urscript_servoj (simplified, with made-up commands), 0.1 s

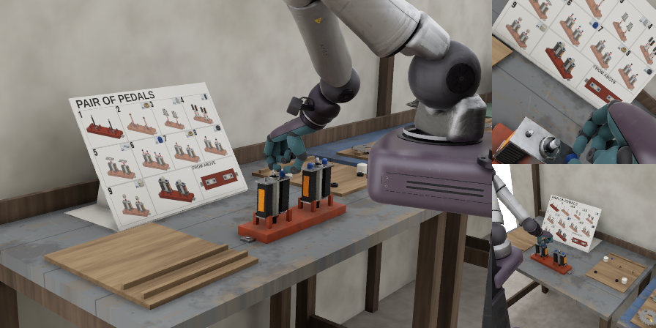R joints -36 52 -63 143 138 50 -116, 381 -107 917, 4 -1 -100, 95 -31 4, 0, tips 18 36 103, 19 57 105, 6 44 71, -10 41 63, -22 39 57. Torso joints 737. Base. Camera -82 1117 1261, 40 -89 -24, -91 -41 1
servoj([-0.6224, 0.9152, -1.0919, 2.5004, 2.4118, 0.8722, -2.0164])
rq_move(255)
set_thumb([0.018, 0.036, 0.103])
set_index([0.019, 0.057, 0.105])
set_middle([0.006, 0.044, 0.071])
set_ring([-0.010, 0.041, 0.063])
set_little([-0.022, 0.039, 0.057])
set_torso([0.737])
set_base([0.000, 0.000, 0.0000])

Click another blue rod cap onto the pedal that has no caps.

servoj([-0.6046, 0.9733, -1.0455, 2.4991, 2.4688, 0.9071, -2.0335])
set_thumb([0.017, 0.038, 0.104])
set_index([0.019, 0.053, 0.106])
set_middle([0.006, 0.044, 0.072])
set_little([-0.021, 0.039, 0.057])
set_torso([0.736])
set_base([0.000, 0.000, 0.0001])
